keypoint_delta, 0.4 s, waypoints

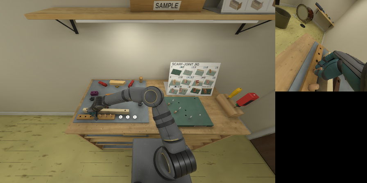R -319 633 322, 0 100 0, -96 0 26, 2, tips 13 31 104, 20 45 105, 5 46 105. Base. Head 0 49. Camera 1543, 0 75 66, 100 0 0

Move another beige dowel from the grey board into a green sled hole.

R505470503496500501504500498t501507498i499496499m500495498 B500500500
